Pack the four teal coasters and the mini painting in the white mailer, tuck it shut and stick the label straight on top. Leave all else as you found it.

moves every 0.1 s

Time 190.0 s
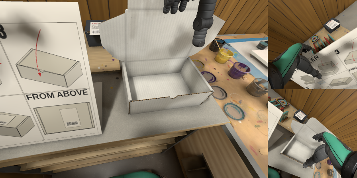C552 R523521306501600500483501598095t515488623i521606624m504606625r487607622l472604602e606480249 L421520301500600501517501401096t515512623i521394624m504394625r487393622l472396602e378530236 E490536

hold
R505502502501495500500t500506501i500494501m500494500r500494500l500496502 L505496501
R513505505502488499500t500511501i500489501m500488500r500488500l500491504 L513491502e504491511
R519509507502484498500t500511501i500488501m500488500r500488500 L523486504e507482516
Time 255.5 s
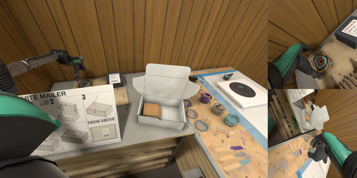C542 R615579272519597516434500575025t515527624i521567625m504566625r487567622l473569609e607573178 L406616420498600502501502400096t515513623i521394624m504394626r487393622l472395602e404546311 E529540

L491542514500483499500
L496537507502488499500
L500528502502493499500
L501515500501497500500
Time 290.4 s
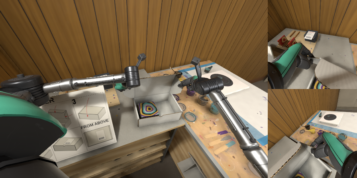C542 R559605372451569553580512559000t509542622i517556627m506545563r490543556l478542550e579585250 L494602370533586539585492447000t506453620i516446626m506455561r490457556l478458551e417561317 E529540

R484502497503511504500t508514495e486511497 L515503498498486488500
R484502496503511503500t506518493i503476490e490508497 L514503498500487488500i504521491
R485503494504509504500e496507495 L513505496503488488500
R486504493506506505500e497509490 L512507494506490489500
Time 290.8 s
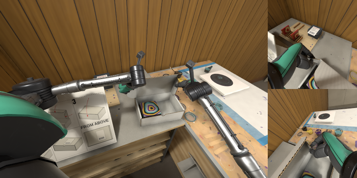C542 R556605371458564565588512545000t514541623i517559628m506545563r490543556l478542550e576589248 L498602369536580548591480464000t506454620i516446626m506455560r490457556l478458551e422565318 E529540

R489508491507503504500t500517493i503473489e498512485 L510511491508494491500
R491510488506500502500 L509514488509498494500
R493511488506498501500 L508516489509500495500
R493511490505497501500t499517493i504471489 L508517491508500496500
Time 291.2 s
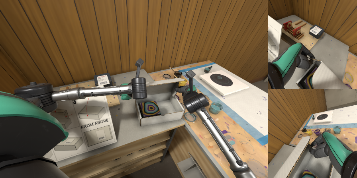C541 R556609366460557572590509543000t513540623i517560628m506545563r490543556l478542550e576594242 L499605364538572559592479467000t507454620i516446626m506455560r490457555l478458551e422568317 E529540

R493508495 L507514496
Rt499518492
hold
L505508504500502498500
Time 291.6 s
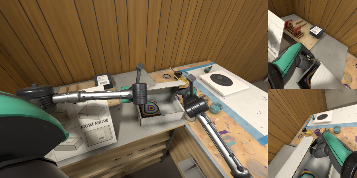C541 R556610365460555573590509543000t512540623i515560628m506545563r490543556l478542550e576596239 L499606363538570561592479467000t507454620i517446626m506455561r490457555l478458551e422570316 E529540

Rt498518492i505470488
hold
L505507504
R493500503498497501500 L502505504
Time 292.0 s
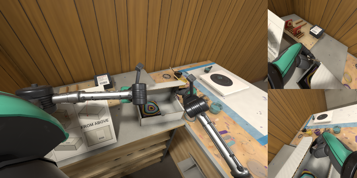C541 R556610365460555573590509543000t511540623i516560628m506545563r490543556l478542550e575596239 L499606363538570561592478467000t507454620i517446626m506455561r490457555l478458551e422570316 E529540

R493498504497497500500 L499502503t508493498i503517493
R493497504496498500500 L496499502t503497499i501506498m500500501
R493498503496498499500 L494496502t499500500i498498500m500500499
R494498502496498499500i503473489 L492497500501502500500t500501500m500500499
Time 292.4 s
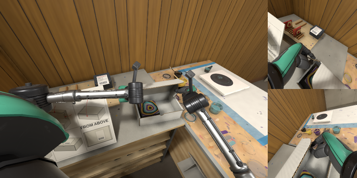C542 R555608365461559570590510542000t510541623i517558627m506545563r490543556l478542550e575594240 L496604362539569560591478466000t505455620i518445626m506455561r490457556l478458551e418568314 E529540

R495497501496498499500 L491499497501504503500t501502500i499497500r500500499
R497496501496499499500 L490500496501507507500t501503500i499498500
R498497501496499499500 L491501496501510511500t502508501i498493499m500501502r500501501l500501501
L493501497501511513500t505510503i498493499m500501505r500501504
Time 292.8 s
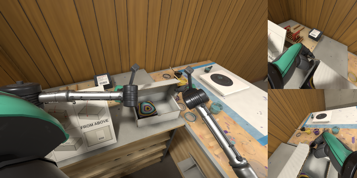C542 R555607366461563567590511542000t508543622i518555627m506545563r490543556l478542550e575593243 L492604361537573557589489456000t507461621i516440626m506456562r490458556l478459552e414565313 E529540

L495502498501512514500t506508503i498494499m500501510r500502504l500501503
L497502498501512514500t506504503i500499500r500502506l501502506
L498502498501512514500t504502501m500499512r500501504l501501504
Rt502516493i502478491 L499502499501510512500i500502500m500499510r500500504l500500503
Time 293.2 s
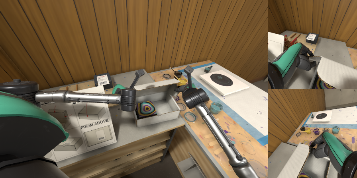C542 R554607366461563567590511542000t508543622i518555627m506545563r490543556l478542550e575593243 L491605360531579553581507441005t514467624i516436626m506457574r490460563l478460557e413563313 E529540

R498500500500500500500 L500502500501508509500t501501500i500503500m500498508r500500502l500500502
L500503500r500500502l501501502
Li500505499m499499504r500500502l501500501
Li500506498l501500501
Li500507498m499499503
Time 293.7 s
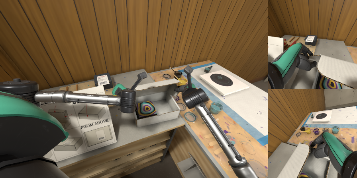C542 R554607366461563567590512541000t508543622i518556627m506545563r490543556l478542550e575593243 L491605360529580552577512438006t515468624i515436626m506457578r490460566l479461559e412563313 E529540

Lm500499502
Li501508498
Lm500500501
R500501502 L499500501i501508498m500500501
R501502503 L498496501499501500500i501508498m500499500e498493501
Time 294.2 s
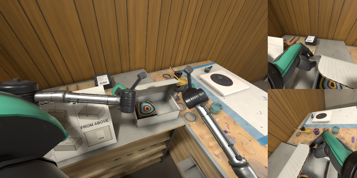C542 R554607366461563567590512542000t508543622i518555627m506545563r490543556l478542550e575593243 L490605360529580552577512438005t515468624i515438625m506457577r490460566l479461559e412563313 E529540

R501501504 L497495501498501501500m500499500
R502500503 L496496501497501503500
R501500502500500500500 L496499501495502506500m500500499
R502501501 L497500503493503509500i500504499
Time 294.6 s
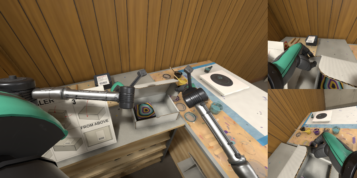C542 R555608367461563567590512541000t508545621i519555627m506545563r490543556l478542550e575592244 L489604360525585547575514435003t515468624i516442625m506456575r490460566l479461560e411560314 E529540

R501501501 L498501503493503510500
L499501503494502508500i500501500
L499501501496501504500i499499500m499499500
Li499498500
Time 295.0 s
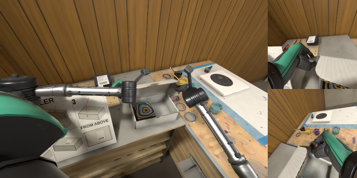C542 R556608367461563567590512541000t508546621i519555627m506545563r490543556l478542550e575592244 L488604361518590539572515432003t515468624i516443624m506456574r490460566l479461560e413560315 E529540

hold
Li499498501
Li499497501
Lm500501500
Li500498500
L499497501m501501500
Rt503514494 L498494500500500501500
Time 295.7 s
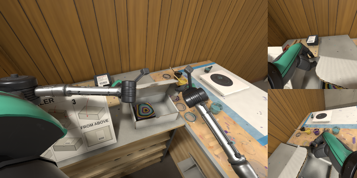C542 R556608367461563567590512541000t508546621i519554627m506545563r490543556l478542550e575592244 L488604361518590539572515432005t515468624i516439625m506456574r490460566l479461560e413560315 E529540

L496494498499499501500
L495497496499498502500
L494499495498496503500
L494501494498496503500
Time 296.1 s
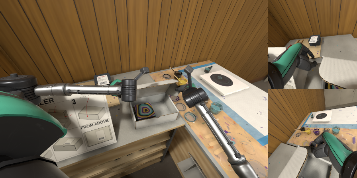C542 R556608367461563567590512541000t508546621i519555627m506545563r490543556l478542550e575592244 L485603359514591538574516435005t515468624i516439625m507457574r490460566l479461560e413559315 E529540

L496503496
L498505499499499501500t500498500i500502500
L499504501t500496500i500504500
L499501502t500496500i500504500
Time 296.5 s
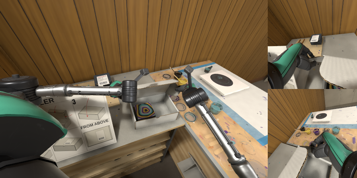C542 R556608367461563567590512541000t508546621i519555627m506545563r490543556l478542550e575592244 L485604358512592537575516436001t515465624i516441625m507457574r490460566l479461560e414560315 E529540

Lt500496500i500504500
L499499501t500496500i500499500
Lt500496500
Lt500496500
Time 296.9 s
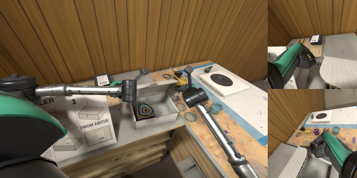C542 R556608367461563567590512541000t508546621i519555627m506545563r490543556l478542550e575592244 L484604359512592537575516436000t515461624i516442625m507457574r490460566l479461560e413560315 E529540

Lt500496500
Lt501495498i501506498
Lt501489495i502513495m500500497r500500497l500500498
Lt501491496i502511496
Lm500500497r500500497l501500497
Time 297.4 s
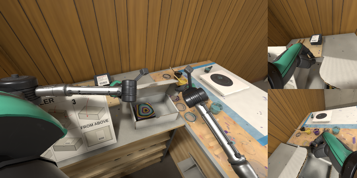C542 R556608367461563567590512541000t508546621i519555627m506545563r490543556l478542550e575592244 L484604359512592537575516436000t515458623i516444624m507457572r490460563l479461558e413560315 E529540

Lt502491497m500500497r500500497
Lm500500497l501500498
Lm500500497r500500497l500500498
Rt504514494i501480492 L500499500500499499500
L500500498501498497500m500500497r500499497l500500498
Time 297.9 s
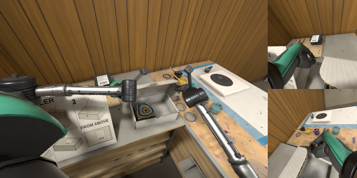C542 R556608367461563567590512541000t508546621i517555627m506545563r490543556l478542550e575592244 L484604359512592537575516436000t515458624i517444624m507456568r490460560l479461554e413560315 E529540

L500501496503496494500
Ri503478491 L500501494504493490500m500500497r500499498l500499498
L501502493505491487500
L503503492505490485500
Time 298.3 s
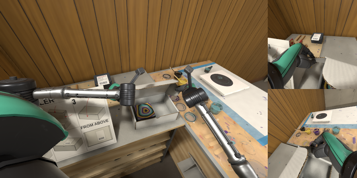C542 R556608367461563567590512541000t508546621i518554627m506545563r490543556l478542550e575592244 L485605357522587545583508445000t515458624i517444624m507456564r490459557l479460552e412561313 E529540

L505503492505490485500m500499498r499499499l500499499
L506503493507490487500e502506499
L506503493510491489500t502489495i501511496r500499499l500499499
L507504493512491490500t504487494i502514495r500499499
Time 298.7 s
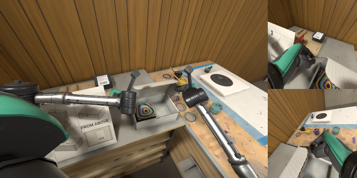C542 R556608367461563567590512541000t508546621i518554627m506545563r490543556l478542550e575592244 L487606354530576558590497457000t514457623i516444625m507455563r490458556l478458551e413564313 E529540

L508504493512491490500t504485494i503516494e510520496
L510504494512490490500t504483493i503519492e512533488
L511504495511490489500t504481492i503521491e513543478
L509503496510491490500t505480491i504522490e512540476
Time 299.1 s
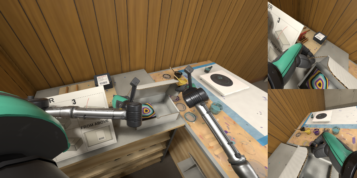C542 R556608367461563567590512541000t508546621i518555627m506545563r490543556l478542550e575592244 L491607352530561573595489470000t514456623i517444625m507455563r490457556l478458551e417576308 E529540

L507503498508493493500i504522490e510531479
L505501499505496496500i503523489e507519487
hold
L502500501
